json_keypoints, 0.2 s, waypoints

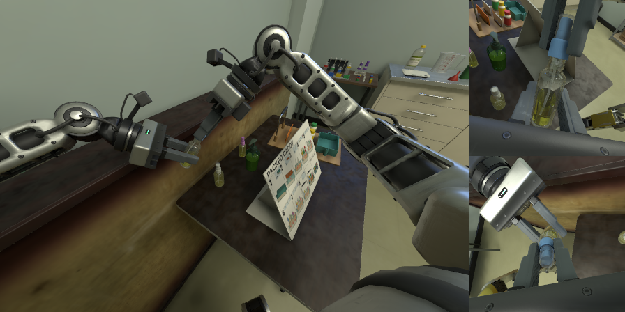R 428 -58 332, 6 67 -74, 79 -48 -38, 20. L 431 -25 274, -10 -85 -52, -99 10 2, 29. Base. Head -19 41. Camera 120 -27 527, 71 -25 -66, -33 -95 0
{"right": {"points": [421.5, -139.1, 420.8, 412.8, -48.8, 339.8, 444.2, -68.1, 324.6]}, "left": {"points": [442.9, 76.2, 337.2, 406.5, -22.7, 274.8, 455.2, -27.8, 273.6]}, "base": [0.0, 0.0, 0.000], "head": [-0.332, 0.720]}

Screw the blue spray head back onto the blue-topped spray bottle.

{"right": {"points": [423.0, -131.7, 422.7, 421.1, -49.1, 335.2, 436.8, -59.0, 327.8]}, "left": {"points": [442.4, 74.5, 337.3, 420.4, -25.8, 274.5, 440.3, -27.9, 274.0]}}
